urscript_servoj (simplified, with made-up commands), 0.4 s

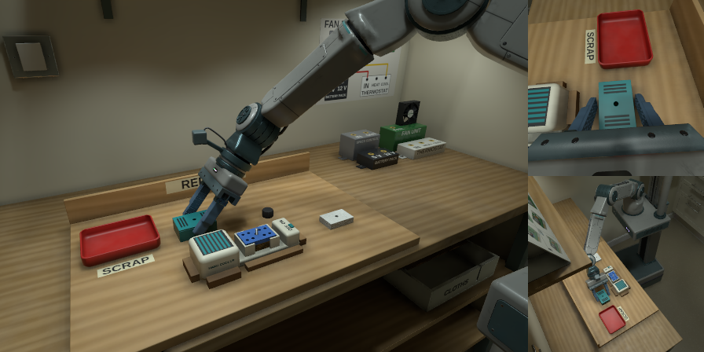R joints -32 58 9 75 47 35 84, 545 522 44, -5 63 -77, 100 8 1, 61. Torso joints 567. Base. Camera -19 617 387, 84 -36 -41, -40 -92 0
servoj([-0.5595, 1.0159, 0.1654, 1.3075, 0.8264, 0.6036, 1.4653])
rq_move(115)
set_torso([0.567])
set_base([0.000, 0.000, 0.0000])

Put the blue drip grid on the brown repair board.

servoj([-0.5612, 1.0041, 0.1621, 1.3111, 0.8238, 0.6091, 1.4729])
rq_move(107)
